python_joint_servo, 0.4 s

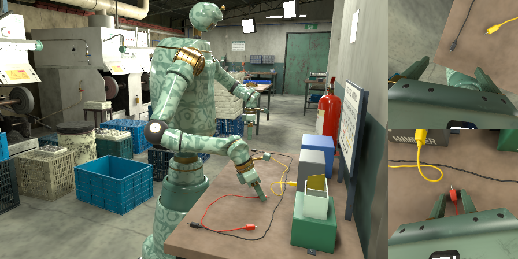R joints -19 35 7 109 55 -65 13, 362 -394 16, 49 9 -87, 17 -99 -1, 36. L joints 50 47 -78 125 88 -109 110, 321 177 97, 0 0 -100, 0 -100 0, 110. Torso joints 366. Base. Camera 284 -1446 510, -16 96 -23, 99 16 0
right.servo_j([-0.333, 0.609, 0.120, 1.910, 0.960, -1.138, 0.227])
right.gripper.move(0.036)
left.servo_j([0.876, 0.816, -1.354, 2.184, 1.531, -1.897, 1.919])
left.gripper.move(0.110)
torso.move(0.366)
base.move(0.000, 0.000, 0.000)

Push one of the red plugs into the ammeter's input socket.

right.servo_j([-0.337, 0.612, 0.123, 1.914, 0.964, -1.140, 0.229])
right.gripper.move(0.000)
